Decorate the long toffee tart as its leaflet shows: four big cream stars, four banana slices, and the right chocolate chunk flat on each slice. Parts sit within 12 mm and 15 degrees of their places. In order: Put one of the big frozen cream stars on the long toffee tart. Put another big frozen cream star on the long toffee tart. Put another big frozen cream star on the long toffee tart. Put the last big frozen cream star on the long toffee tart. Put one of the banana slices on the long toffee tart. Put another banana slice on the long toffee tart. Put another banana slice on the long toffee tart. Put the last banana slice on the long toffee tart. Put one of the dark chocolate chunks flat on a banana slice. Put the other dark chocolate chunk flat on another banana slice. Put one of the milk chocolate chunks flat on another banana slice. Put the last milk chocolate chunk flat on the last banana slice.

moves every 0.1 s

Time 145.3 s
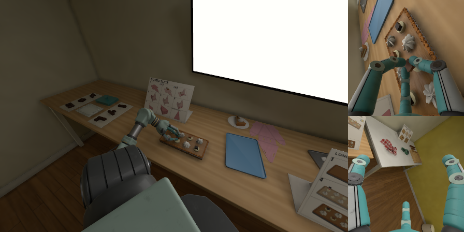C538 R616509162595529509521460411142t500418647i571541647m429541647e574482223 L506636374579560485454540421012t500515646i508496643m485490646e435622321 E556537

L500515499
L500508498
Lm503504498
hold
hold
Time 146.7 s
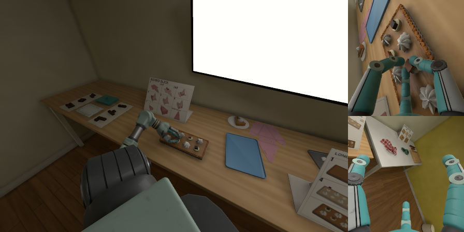C538 R616509162595529509521460411142t500418647i571541647m429541647e574482223 L507641374579560485454540421014t500516646i510494645m484490647e437624320 E556537

Lt500498499m503503499
L500496499t500499500m501501500
L500493499t500501500m499500500
L499489499t500502500i502499500m498499500
L499482499t500503499i504498500m497498499
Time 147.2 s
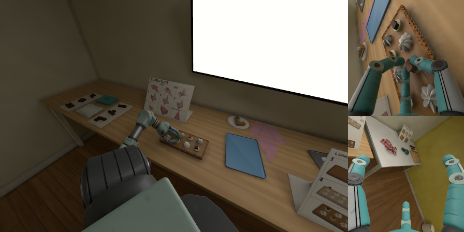C538 R616509162595529509521460411142t500418647i571541647m429541647e574482223 L507639374579560485454540421017t500517646i510494645m483489647e436624320 E556537

L499474499t500504500i505497500m496498500e493491508
L500464499501498500500t500512500i513492501m490495500
L500457498500496500500t500519501i520489502m484491500
L500453497500490500500t500524501i524486502m479488500
L500454497500484499500t500526500i525485501m477487500e488492499
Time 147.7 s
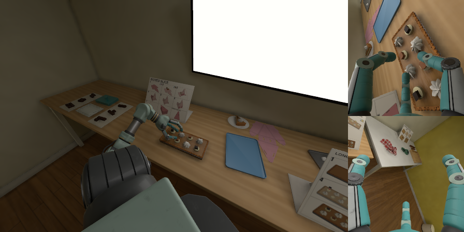C538 R616509162595529509521460411142t500418647i571541647m429541647e574482223 L507625374579560488458540419058t500538647i531483647m467480647e431618323 E556537

L499459497500480498500t500526500i525485500m476487500e492500493
L499463497500478497500t500526499i525486499m476487499e495503490
L500466496500478498500t500527499i524486499m477487499e495503492
L500465497501478498500t500516500i517490499
L500464497501479498500
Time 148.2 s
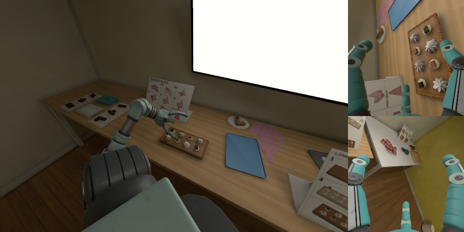C538 R616509162595529509521460411142t500418647i571541647m429541647e574482223 L507610374580559513485541410142t500580647i569460647m431460647e428618321 E556537

L500463497501481498500t500504500
L500472497500487498500t500502499
L500483498500493499500
hold
L500497499
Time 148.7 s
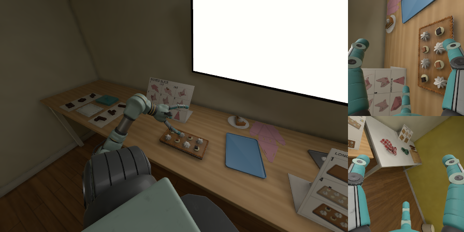C538 R616509162595529509521460411142t500418647i571541647m429541647e574482223 L507600374577557527502541409142t500582646i571459646m429459646e425614322 E556537

hold
hold
hold
hold
hold
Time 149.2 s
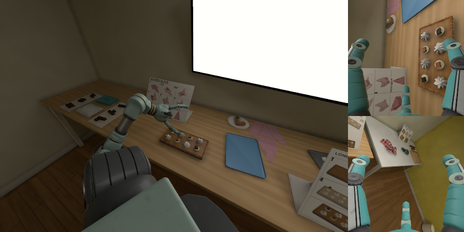C538 R616509162595529509521460411142t500418647i571541647m429541647e574482223 L507600374577557527502541409142t500582646i571459646m429459646e425615322 E556537

hold
hold
hold
hold
hold
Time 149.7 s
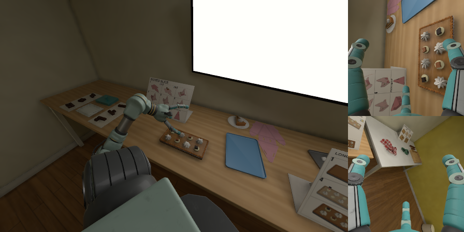C538 R616509162595529509521460411142t500418647i571541647m429541647e574482223 L507600374577557527502541409142t500582646i571459646m429459646e425615322 E556537

done
